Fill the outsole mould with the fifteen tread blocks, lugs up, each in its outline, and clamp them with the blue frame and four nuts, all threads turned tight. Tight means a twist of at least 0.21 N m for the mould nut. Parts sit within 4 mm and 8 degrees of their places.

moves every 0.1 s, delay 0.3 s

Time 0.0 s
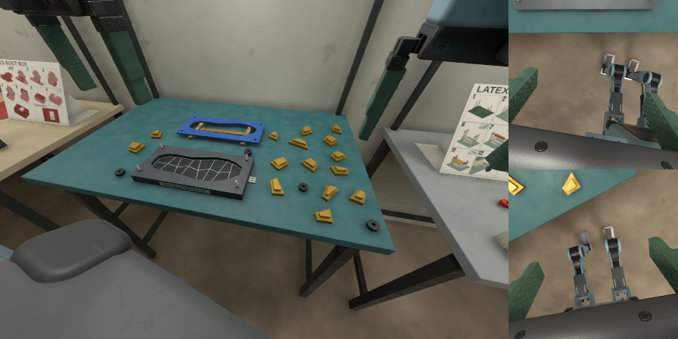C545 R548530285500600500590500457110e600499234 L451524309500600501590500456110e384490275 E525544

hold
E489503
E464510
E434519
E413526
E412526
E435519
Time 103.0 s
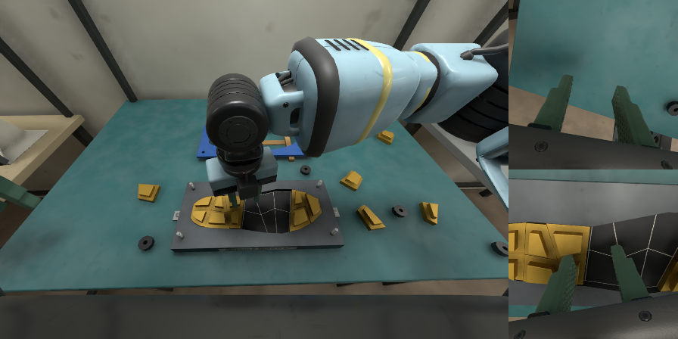C552 R497585294500600500595500530037e572524294 L399569283500600500597500524043e354539223 E500552

R546501547500482500500 L543515528501458501500
R545500547500482500500 L541521526501460500500
R545500547500482500500 L538527523500463499500
R545500547500483500500 L527528517500473500500
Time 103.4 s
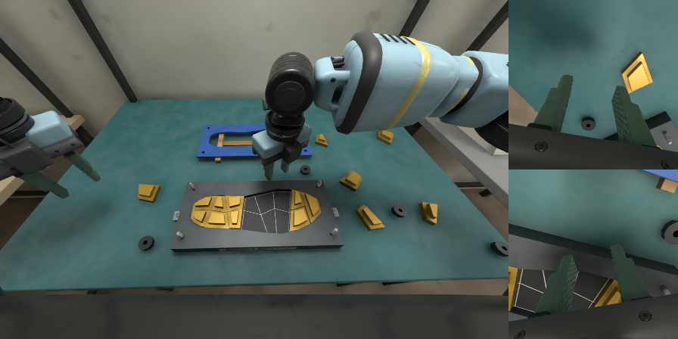C552 R516586314499600500585501553037e588528291 L418572295499600500565501576043e360540246 E500552

R545500547500483499500 L517526511501483500500
R544500546500482500500e503501499 L508520505501491500500
R541500544500483500500 L502512501
R535501537501486500500
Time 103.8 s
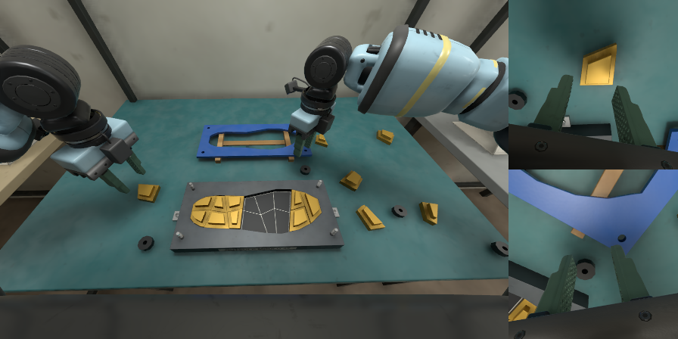C552 R536586335499600500569501572037e597532288 L432583304500600499524501597043e368543262 E500552

R526505528501489500500 L499502500
R515504517501493500500
R505503507
R500502502
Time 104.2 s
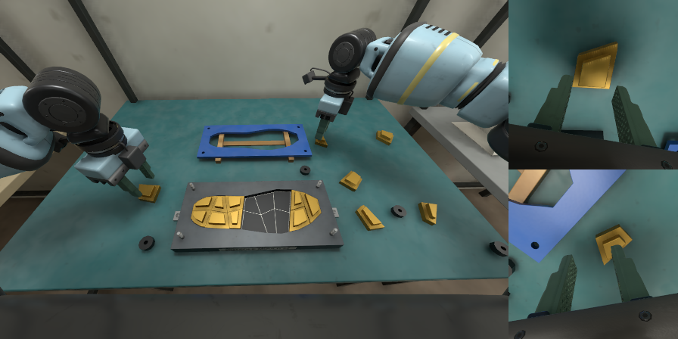C552 R553587352499600500551501586037e597534289 L433588305500600500519500598043e370546263 E500552

hold
R500500500
hold
hold
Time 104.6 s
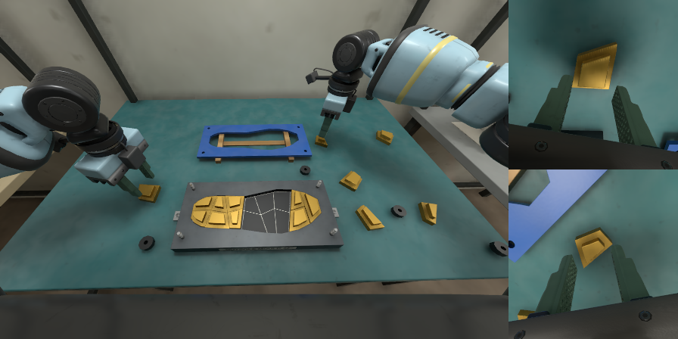C552 R556588355499600500547500588037e596535289 L433588305500600500519500598043e370546263 E500552

L500501500
L500503500
L500508500
L499511500500499499500
L499513500
L500513499
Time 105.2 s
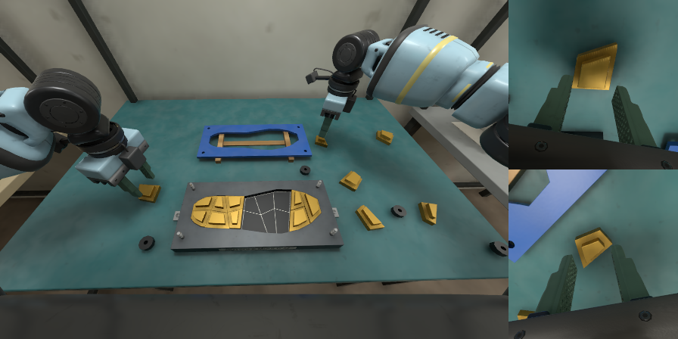C552 R556588355499600500547500588037e596535289 L433589305500600500519500598043e369546263 E500552

L501509499
L500505500
hold
hold
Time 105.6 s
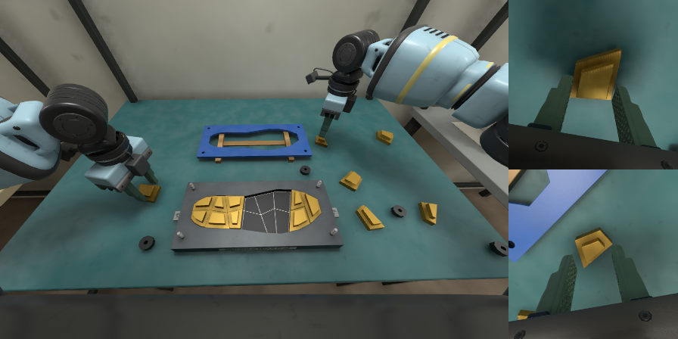C552 R556588355499600500547500588037e596535289 L433594304501600500519500598043e369548262 E500552

L500500500500500500476
hold
hold
hold
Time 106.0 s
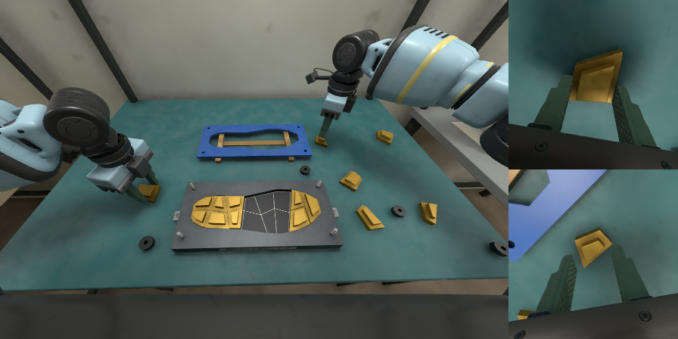C552 R556588355499600500547500588037e596535289 L433595305501600500519500598042e369549262 E500552

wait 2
L501493500500501500500
L502485500500504500500
L509471498500512500500
L516461496500522500500
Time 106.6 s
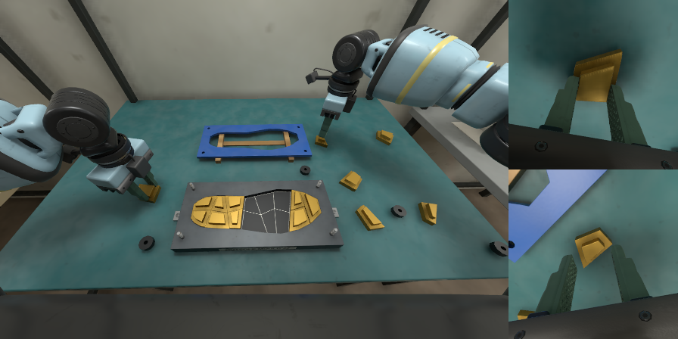C552 R556588355499600500547500588037e596535289 L433595304501600500519500598031e369549262 E500552

L524467493500533500500e513485518
L529481491500541500500
L532492490500545500500
L533497491500546500500
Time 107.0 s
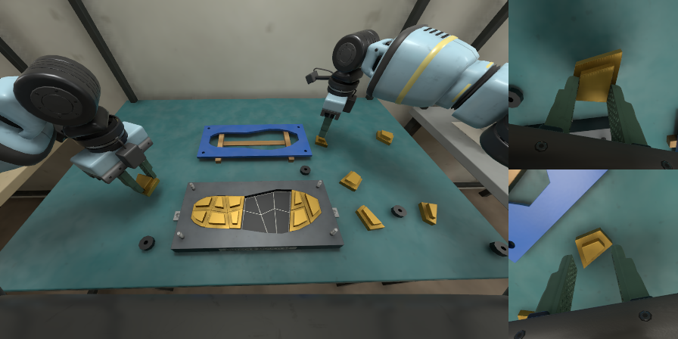C552 R556588355499600500547500588037e596535289 L438582303501600500542499591031e371545265 E500552

L533500490500546500500e522497521
L533499490500546500500e522487519
L533499490500546500500e524489519
L533499490500547499500e526497519
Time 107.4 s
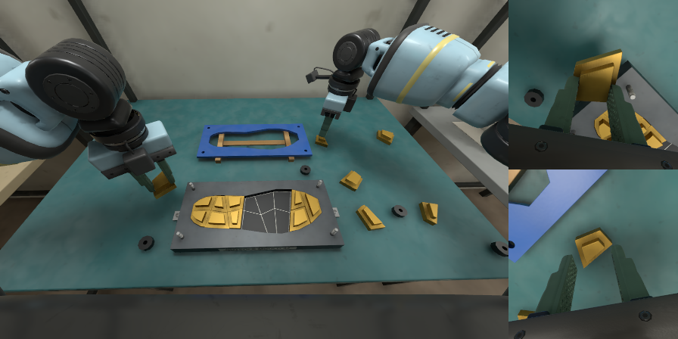C552 R556588355499600500547500588037e596535289 L452579299500600500589500545031e379543274 E500552

L533499490500547499500e529501519
L533499491500546500500e528500518
L533499491500547500500e528492516
L533499490500547499500e530490514
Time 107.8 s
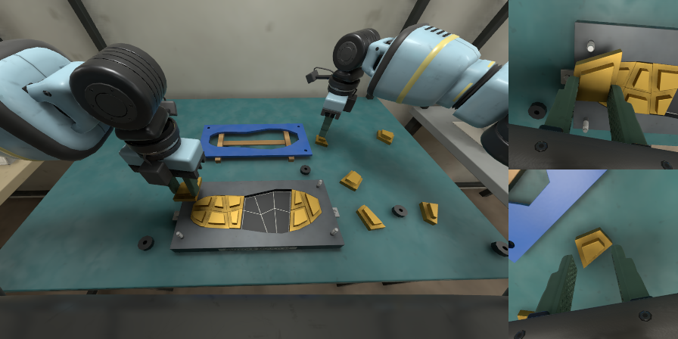C552 R556588355499600500547500588037e596535289 L466579294500600500597500478031e390540283 E500552

L533499490500546499500e529493513
L533499490500547499500
L532501490500546500500
L532503491500545500500
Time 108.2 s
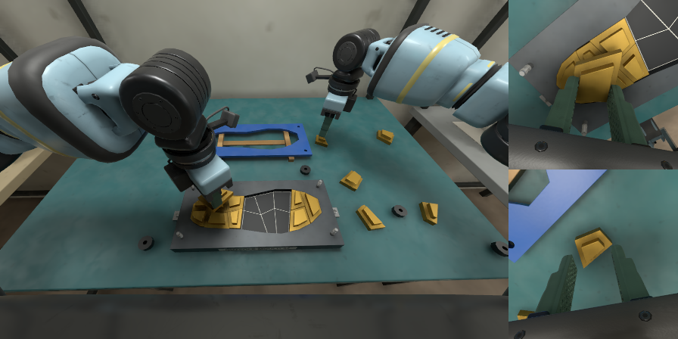C552 R556588355499600500547500588037e596535289 L480579290500600500561500420031e402538290 E500552

L527508492500538499500
L520512493500529499500
L511513496500517500500
L505509498500507500500
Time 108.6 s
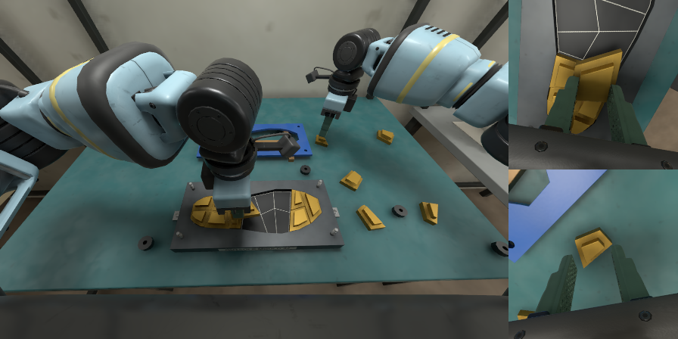C552 R556588355499600500547500588037e596535289 L494580286500600500498500400031e417538295 E500552

L502505500
L500501500
L499499500500500500500
hold
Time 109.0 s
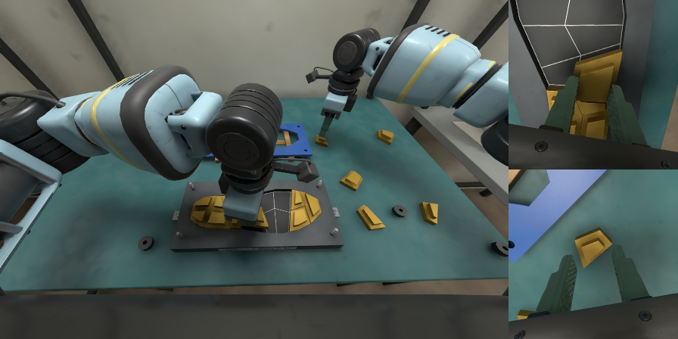C552 R556588355499600500547500588037e596535289 L498585284500600500476500403031e423542296 E500552

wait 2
L500500500
L500501500
L500502499
L500503499
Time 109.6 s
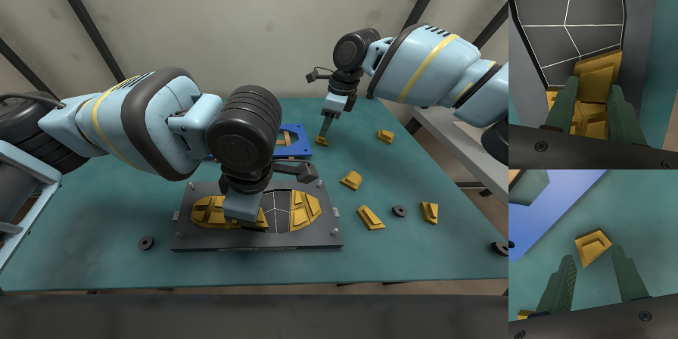C552 R556588355499600500547500588037e596535289 L498585285500600500476500403031e423543296 E500552

L500503499
L500504500
L500505500
L500505500
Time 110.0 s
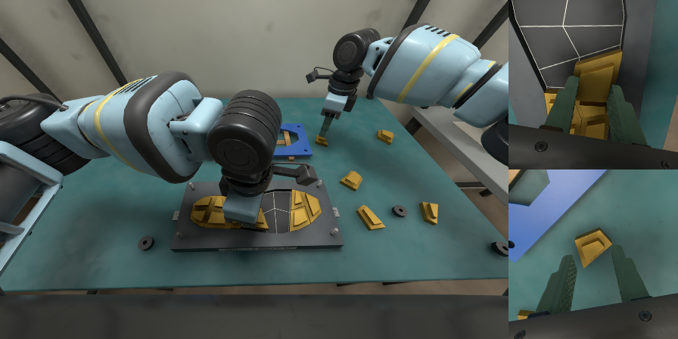C552 R556588355499600500547500588037e596535289 L498587284500600500476500403031e423543296 E500552

L499504499
L498504498
L498503498
L499501499
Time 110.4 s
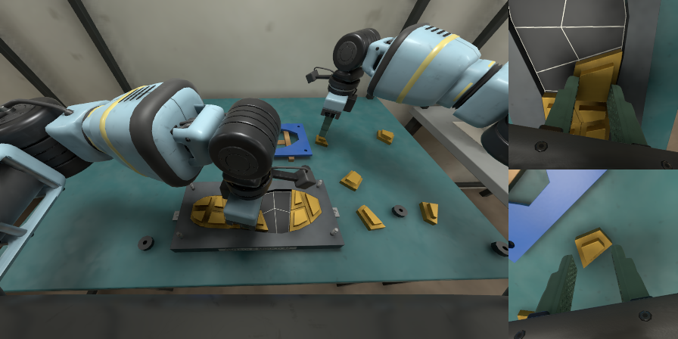C552 R556588355499600500547500588037e596535289 L498589284500600500476500403031e423545296 E500552

L500500499
hold
hold
R500501500 L500500499500500500510
R500503500 L500500499500500500506
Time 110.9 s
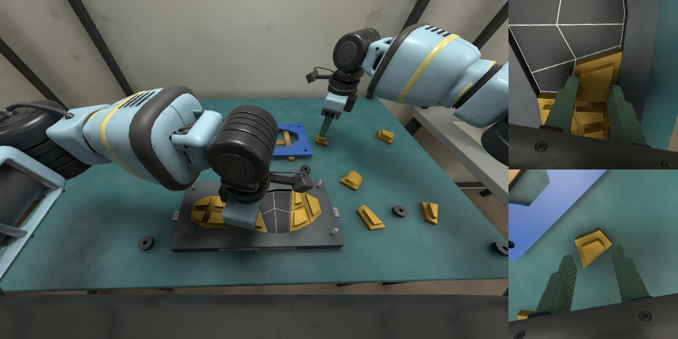C552 R556588355499600500547500588037e596535289 L497590284500600501476501403031e422546296 E500552

R500507500499499499500
R500511500
R500513500
R501513500
R500509500
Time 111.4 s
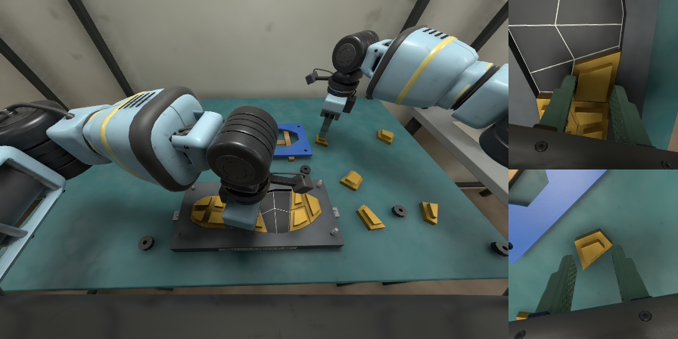C552 R556589355500600500547500588037e596536289 L497590283500600501476501403037e422546296 E500552

R500504500
hold
hold
R500500500500500500476
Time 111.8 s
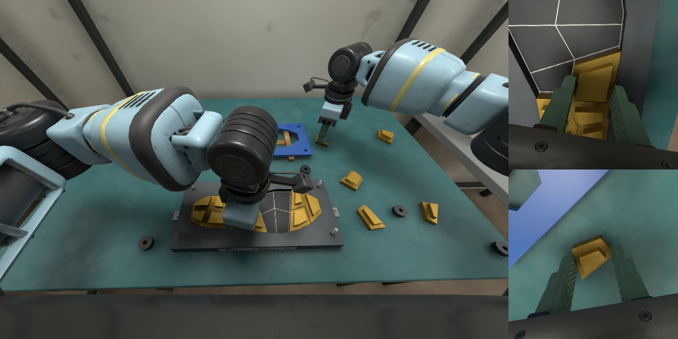C552 R556594355500600499547500588037e596538290 L497590283500600501476501403037e422546296 E500552

hold
hold
hold
hold
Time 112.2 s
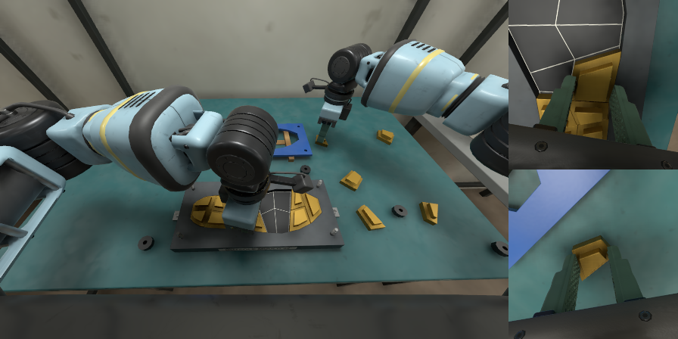C552 R556594355500600500547500588026e596538290 L497590284500600501476501403037e422546296 E500552

hold
R500495500e500494500 L499493500e498493500
R500487500 L496484500e495488500
R498473498 L485470499e487481497
R495464494 L471459498e472469492
R486467486500498500500 L453458497e451463483
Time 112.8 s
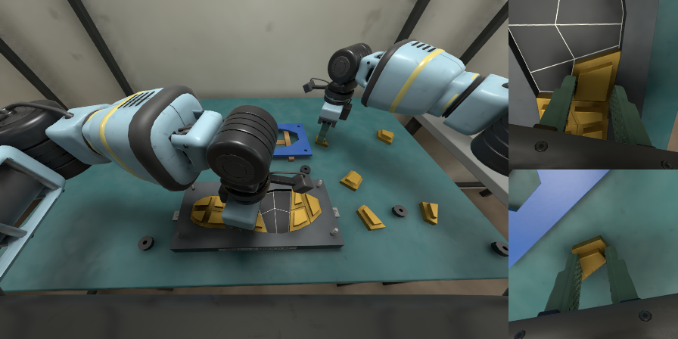C552 R556594355500600499547500588025e596538289 L497589283500600500476500403037e422545296 E500552

R477481475500497500500 L439468495499500500500
R467490466500496500500 L432482494
R462497459500496500500 L430494494
R459499456500495500500 L429499494
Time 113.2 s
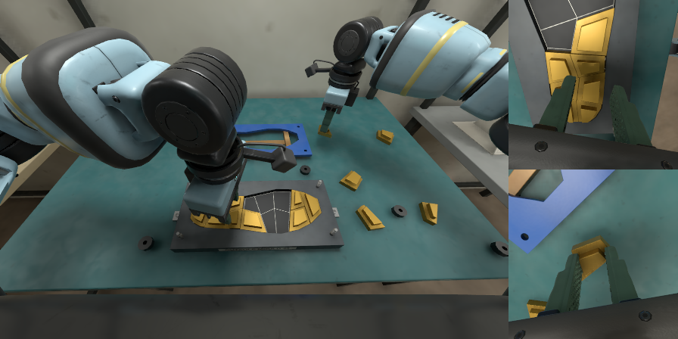C552 R553582352500600500546500589025e596531289 L485575283500600501476501403037e409533292 E500552

R458499454500495500500e493494502 L428501493
R457499455500495500500 L429501493e442508433
R457500454499495500500 L428501494
R457499454500495501500 L429500494
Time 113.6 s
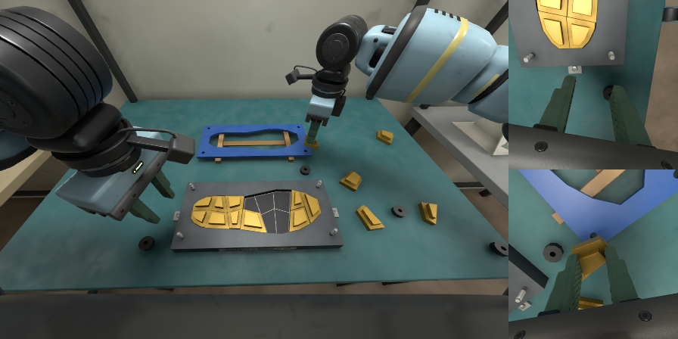C552 R538580336500600500540500592025e598530288 L456570281501600501476501403037e381535275 E500552

R458500455500495501500 L429501494
R459502456500495500500 L429500494
R460505458499496500500e469497508 L429500494
R468510466499496501500e474499506 L437500495
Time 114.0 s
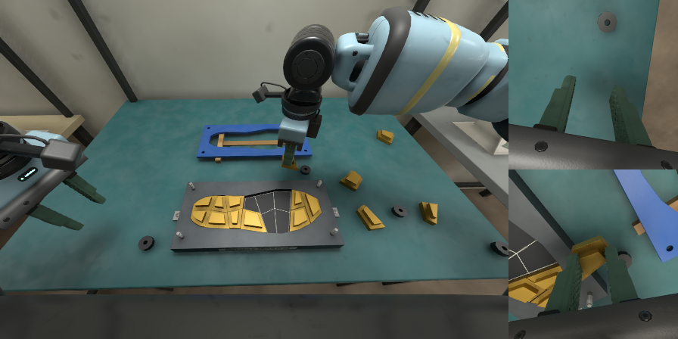C552 R519580316500600500533499594025e592527290 L426570278501600500476501403037e359538245 E500552

R477513475500497501500 L447501496
R488512486 L464500498
R495508495 L481500499
R499504499 L493500500
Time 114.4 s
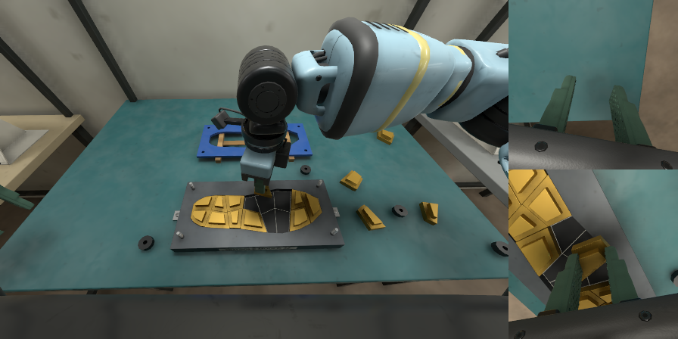C552 R503582299500600500527500596025e580526293 L397569276501600500476501403037e354539217 E500552

L499501500499500500500
R500500500
hold
hold
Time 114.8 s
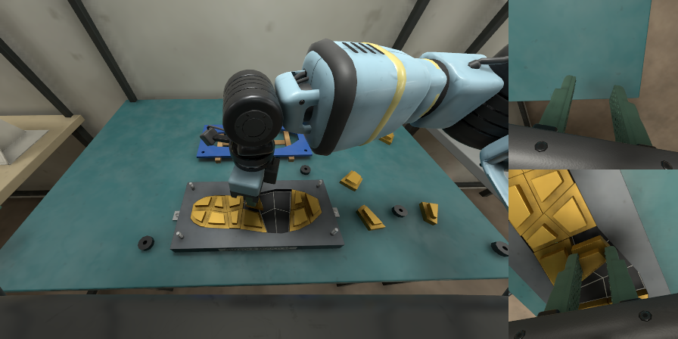C552 R499586295500600500526500597025e576528294 L386569275500600500476500403037e353539209 E500552

hold
R501502500
R502504500
R502505500
R501505501
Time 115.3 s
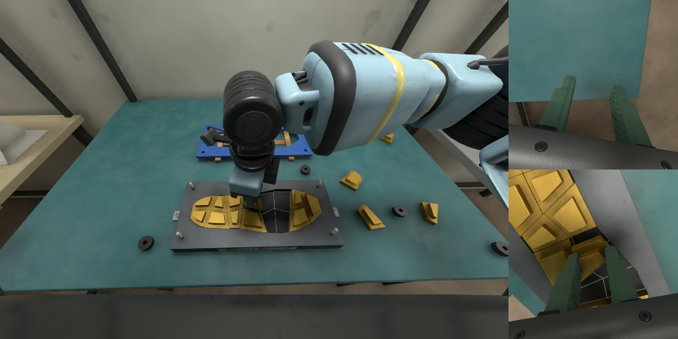C552 R499586295500600500526500597025e576528294 L386570275501600499476500403037e353539210 E500552

R500505501
R500505500
R499504500
R497502500
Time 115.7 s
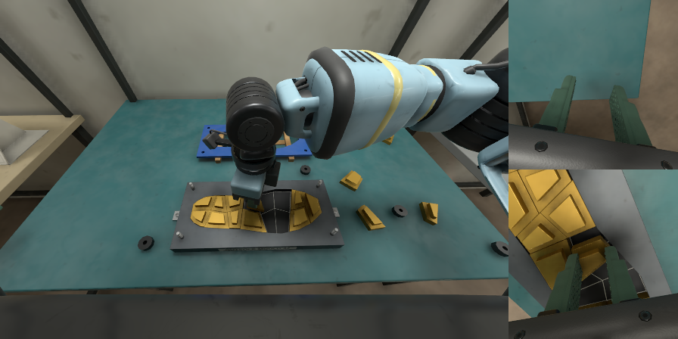C552 R500588295500600500526500597025e577529294 L386570275500600499476500403037e353539210 E500552

R496501500
R496501500
R496502500
R496501500
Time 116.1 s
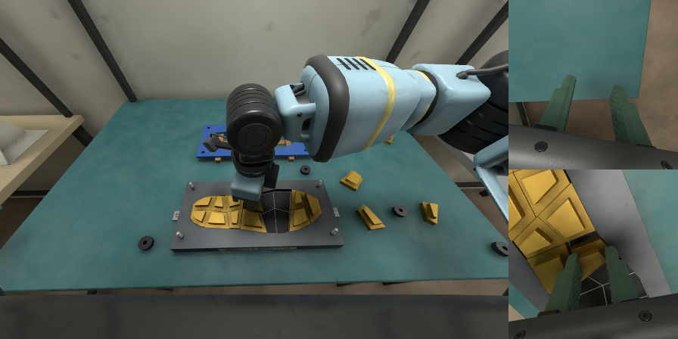C552 R499590295500600500526500597025e576530294 L386570275500600499476500403037e353539210 E500552

R497501500
R498500501
R499500501
hold
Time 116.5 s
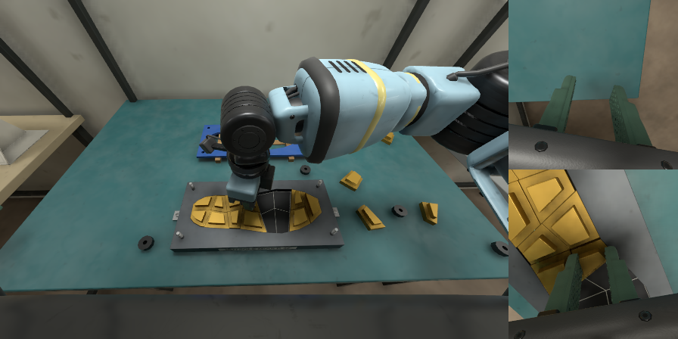C552 R498590295500600500526500597025e574531295 L386570275500600500476500403037e353539210 E500552

R500500500500500500500
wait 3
R500500500500500500510
R500500500500500500506
hold
hold
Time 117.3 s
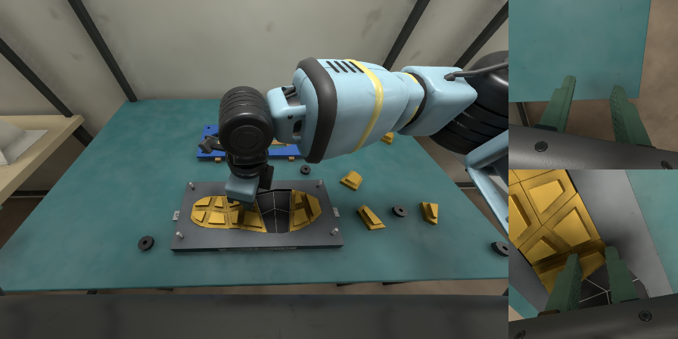C552 R497590295500600500526500597025e574531295 L386570275501600500476500403037e353539210 E500552

hold
hold
R500495501
R501491502500501500500
R508489506501504500500
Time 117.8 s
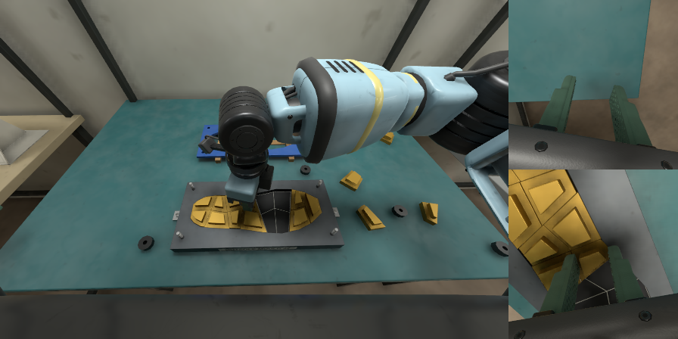C552 R497590295500600500526500597031e574531295 L386570275501600500476500403037e353539210 E500552

R518490511501508500514
R535493520500515500500
R548497527500521500500
R556500531500525500500e548501485
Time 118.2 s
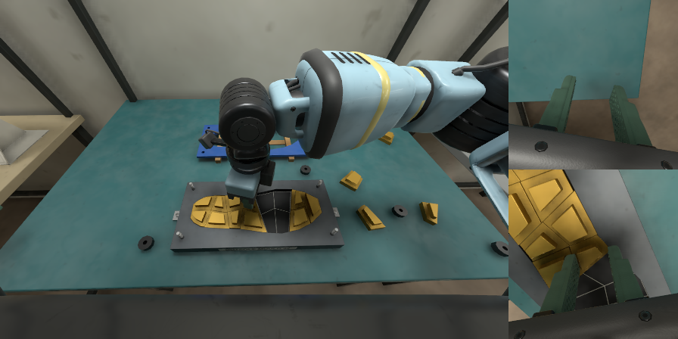C552 R499587296500600500528500596031e576529295 L386570275501600500476500403037e353539210 E500552

R559501533500526500500e548499481
R560500534500526500500 L499500500
R559500533500526500500
R559500534500526499500
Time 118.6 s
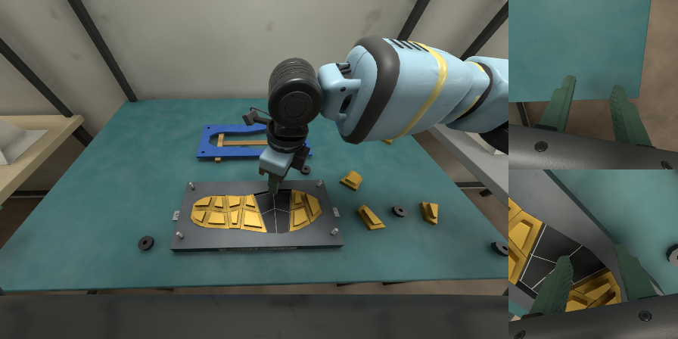C552 R517586306500600500554500584045e592529290 L386570275501600500476500403037e353539210 E500552

R560501534500526499500e527502482
R560501534501527499500e522501484
R560500534501527499500e518501486
R559500533500526499500e513504490
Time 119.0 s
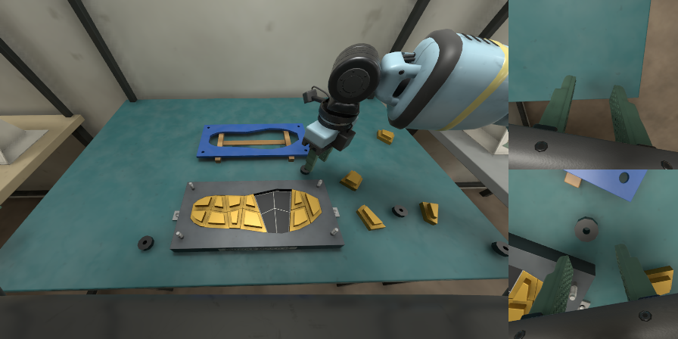C552 R543585321499600500582501557045e609531281 L386569275501600500476500403037e353539210 E500552

R559499534500526500500e508502493
R558501534500526500500e503502498
R559500534501526499500e499501502
R557500533501526499500
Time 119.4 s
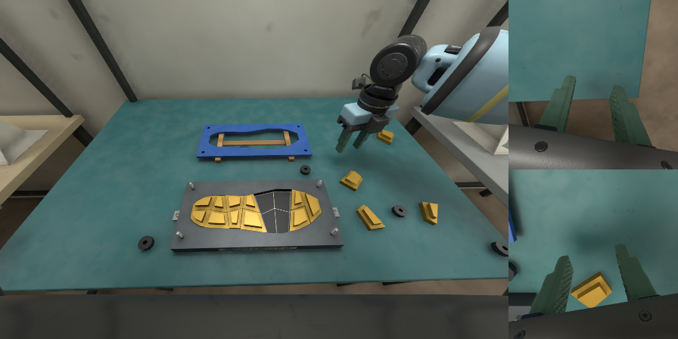C552 R569586335500600500598500521045e617532275 L386570275501600500476500403037e353539210 E500552

R554500532500525499500
R545502527500520499500
R535504522501516499500
R522504515501510499500 L500500500
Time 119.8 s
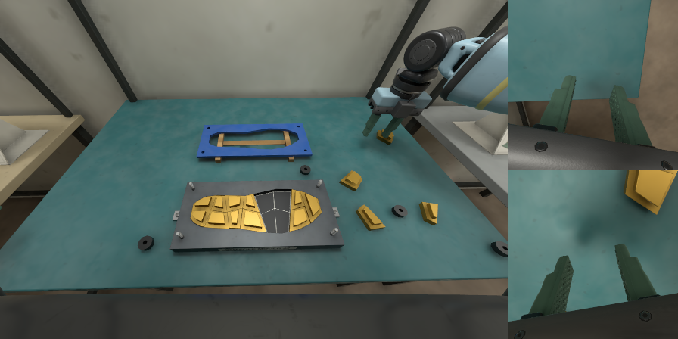C552 R595586350500600500598500482045e617533276 L386570275500600500476500403037e353539210 E500552

R509504508501504499500
hold
hold
R499500500500500500500
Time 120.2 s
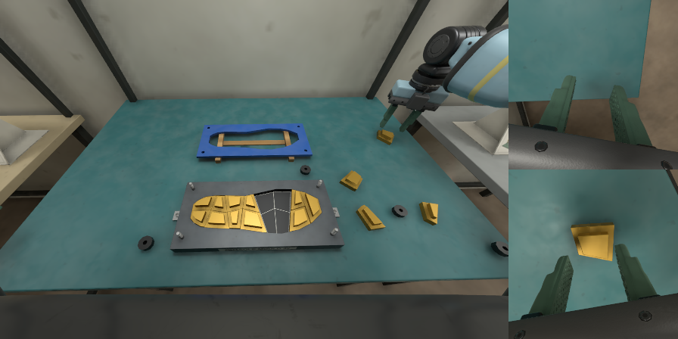C552 R611587358500600500591500458045e610535282 L386570275500600500476500403037e353539210 E500552

hold
hold
R500501501
R501503501
R501507502
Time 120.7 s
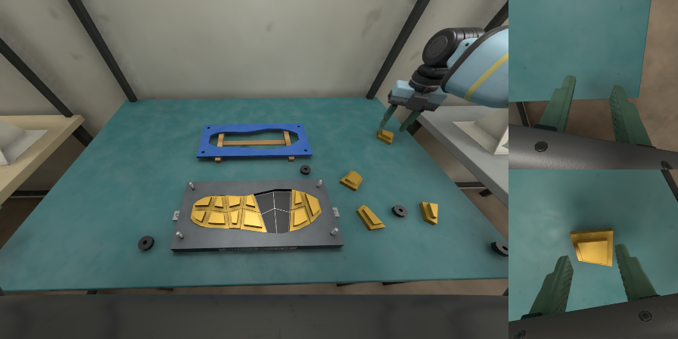C552 R612588359501600500590500457045e609535282 L386570275501600500476500403037e353539210 E500552

R501511502500500501500
R500513501
R500512501
R500508500
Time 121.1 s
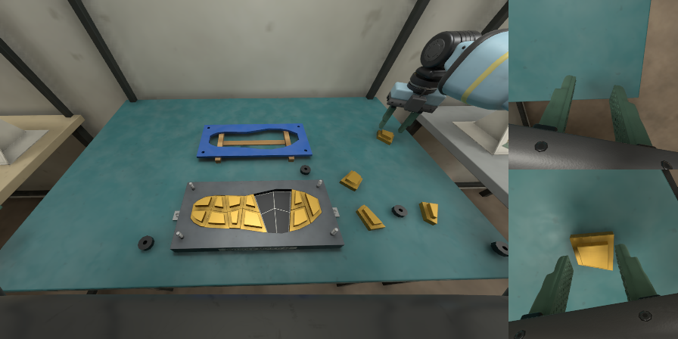C552 R612590360500600500590500457045e608536283 L386570275501600500476500403037e353539210 E500552

R500504500
R500502500
hold
hold
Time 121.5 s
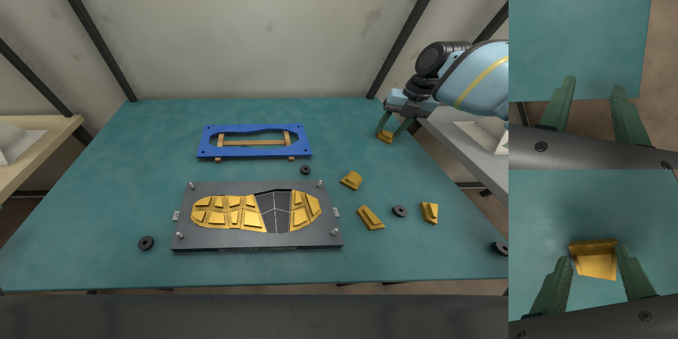C552 R612594360500600500590500457045e608539283 L386570275501600499476500403037e353539210 E500552

R500500500500500500476
hold
hold
hold
